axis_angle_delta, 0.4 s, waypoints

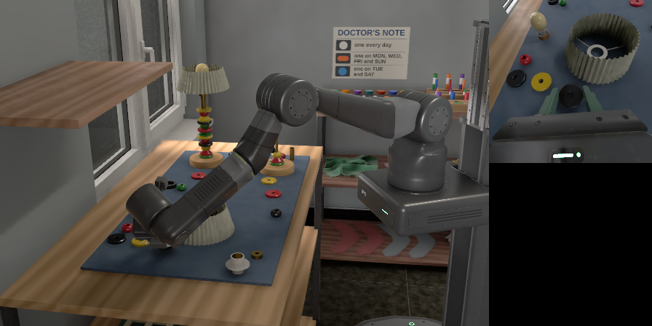R 726 35 37, -18 -68 -71, -97 26 0, 47. Base. Camera 838 1338 699, -22 -91 -34, -97 24 -2

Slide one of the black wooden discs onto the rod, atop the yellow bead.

position: -2.2 -3.0 8.3; rotation: 0.01 0.12 0.99 0.4; gripper: 4.1
base: 0.0 0.0 0.0
